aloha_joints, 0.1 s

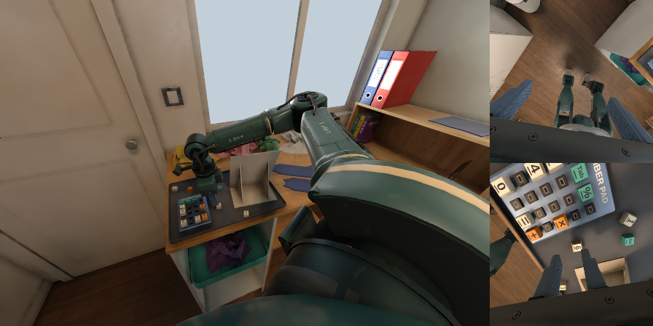R joints 101 55 -114 107 -89 80 -2, 425 -282 69, -7 -9 -99, 80 -61 0, 30. L joints 137 42 -109 107 -53 94 -119, 380 170 335, 0 0 -100, 0 -100 0, 110. Torso joints 459. Base. Head -48 36. Camera 88 -65 502, 54 -60 -59, -74 -67 0
[2.398, 0.732, -1.902, 1.867, -0.931, 1.645, -2.085, 1.00, 1.759, 0.956, -1.998, 1.865, -1.547, 1.395, -0.039, 0.27, 0.459, 0.000, 0.000, 0.000, -0.837, 0.630]

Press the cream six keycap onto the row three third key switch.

[2.398, 0.732, -1.902, 1.867, -0.931, 1.646, -2.086, 1.00, 1.749, 0.957, -2.008, 1.832, -1.550, 1.404, -0.035, 0.27, 0.459, 0.000, 0.000, 0.000, -0.836, 0.630]
